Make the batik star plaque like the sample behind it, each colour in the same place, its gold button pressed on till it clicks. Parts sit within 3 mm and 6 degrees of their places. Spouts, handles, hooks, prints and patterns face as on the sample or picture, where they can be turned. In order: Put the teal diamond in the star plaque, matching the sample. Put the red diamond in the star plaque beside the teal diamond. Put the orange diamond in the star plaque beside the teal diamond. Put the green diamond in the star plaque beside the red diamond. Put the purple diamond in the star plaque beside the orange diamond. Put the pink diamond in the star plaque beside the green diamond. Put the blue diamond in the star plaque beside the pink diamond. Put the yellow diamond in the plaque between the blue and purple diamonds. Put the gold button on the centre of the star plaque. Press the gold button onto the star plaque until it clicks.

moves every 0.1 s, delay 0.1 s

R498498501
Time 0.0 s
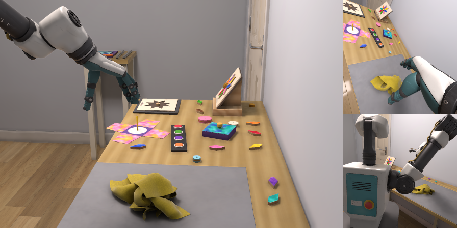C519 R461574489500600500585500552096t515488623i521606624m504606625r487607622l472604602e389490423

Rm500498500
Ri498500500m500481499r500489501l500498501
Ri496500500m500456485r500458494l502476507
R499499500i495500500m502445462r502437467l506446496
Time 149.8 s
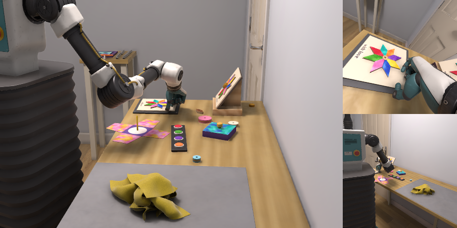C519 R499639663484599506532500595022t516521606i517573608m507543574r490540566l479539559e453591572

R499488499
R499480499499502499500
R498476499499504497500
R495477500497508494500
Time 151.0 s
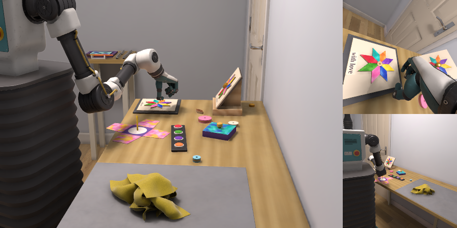C519 R494628662511599490568500573022t516521606i517573608m507543574r490540566l479539559e431601585

R493498501491515492500
R493498500491513493500
R494498501492512494500
R496498501494509495500
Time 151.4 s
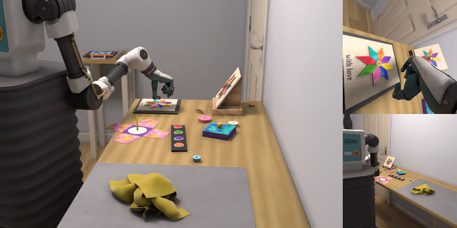C519 R492627662517596478579500561022t516521606i517573608m507543574r490540566l479539559e423602594

R497498501496506497500
R498498500497504498500
hold
hold
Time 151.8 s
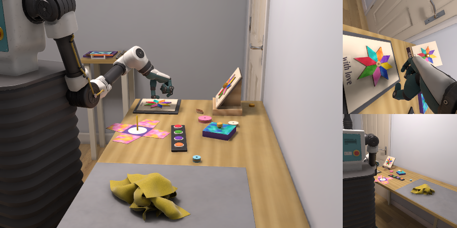C519 R492627662518594471584500554022t516521606i517573608m507543574r490540566l479539559e419601599

hold
B501501499
B504503497
B509507494
R498499501 B514510490
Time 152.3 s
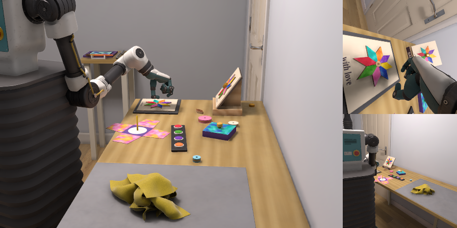C519 R492627662518594471585500553022t516521606i517573608m507543574r490540566l479539559e419601600

B518514486
B523517483
B527520481
B532523477
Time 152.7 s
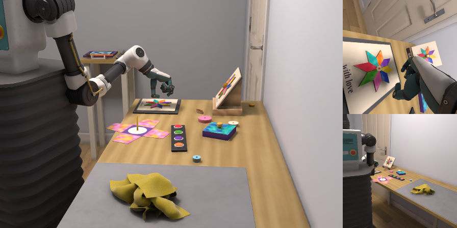C519 R492627666517594471587500550022t516521606i517573608m507543574r490540566l479539559e417601607

B535526474
B539528472
B542530470
B545532468
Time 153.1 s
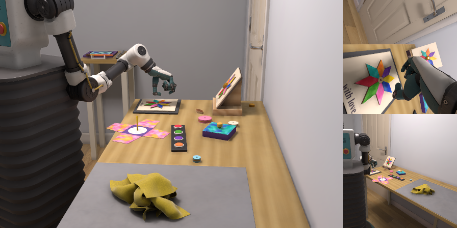C519 R494627675515594469590500544022t516521606i517573608m507543574r490540566l479539559e415601621

B548535465
B551536463
B552537462
B555539461
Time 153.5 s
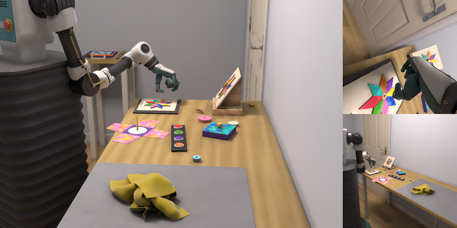C519 R497627686512594468594500534022t516521606i517573608m507543574r490540566l479539559e413601640

B555540460
B555539460
B556540459
B557540459
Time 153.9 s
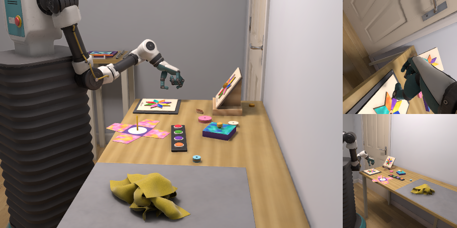C519 R502627698508594467597500523022t516521606i517573608m507543574r490540566l479539559e414601662

B556539460
B555539461
B554539461
B552537463
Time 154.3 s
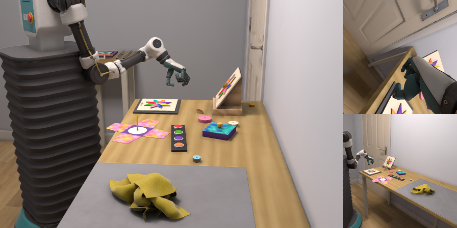C519 R510627710504594466599500511022t516521606i517573608m507543574r490540566l479539559e417601685

B549535464
B547533466
B543531468
B540529471
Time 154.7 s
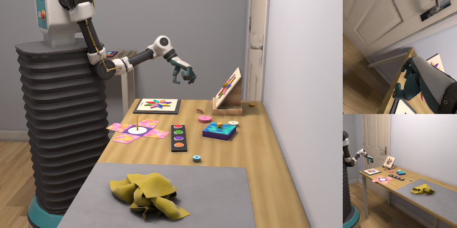C519 R517627720500594466600500501022t516521606i517573608m507543574r490540566l479539559e422601705

B537527473
B533524476
B529522479
B525518482
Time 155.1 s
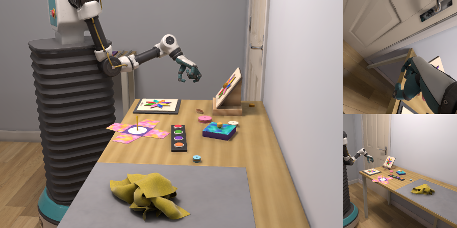C519 R523627726497594466600500492022t516521606i517573608m507543574r490540566l479539559e427601719

B521515485
B516512488
B511509492
B506505495
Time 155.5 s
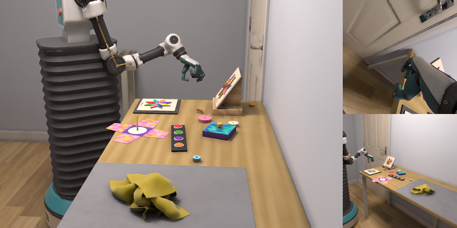C519 R527627730496594466599500488022t516521606i517573608m507543574r490540566l479539559e431601727

B503502498
B505501496
B511502490
B519504483
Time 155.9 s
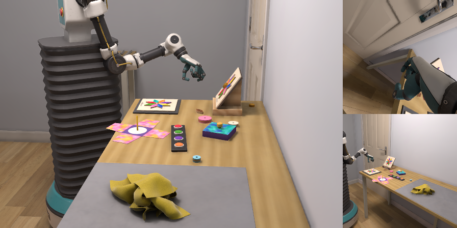C519 R527627730495594466599500487022t516521606i517573608m507543574r490540566l479539559e432601729

B526507478
B532508473
B537509468
B542510463
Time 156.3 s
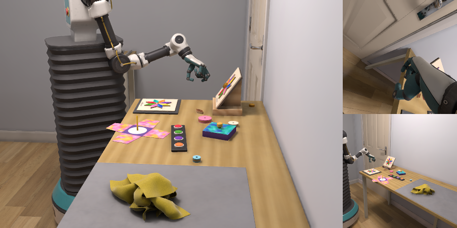C519 R534627729493594467598500481022t516521606i517573608m507543574r490540566l479539559e438601734

B545511461
B549511458
B551511456
B552512454
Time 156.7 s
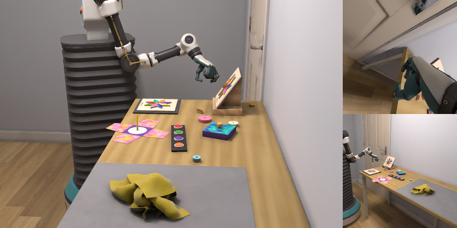C519 R545627724490594468595500470022t516521606i517573608m507543574r490540566l479539559e450601739

B551512455
B551511456
B548511459
B545510461
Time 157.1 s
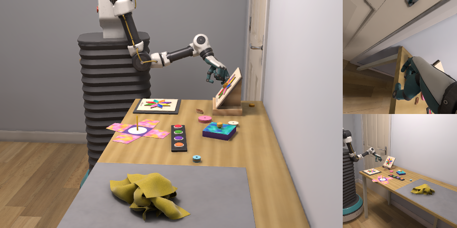C519 R557627717485594469590500457022t516521606i517573608m507543574r490540566l479539559e465601744

B541510464
B537509468
B532508472
B525506478
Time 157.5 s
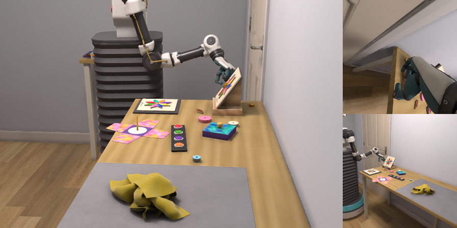C519 R566627709482594471585500447022t516521606i517573608m507543574r490540566l479539559e480601748

B518504484
B512503490
hold
hold
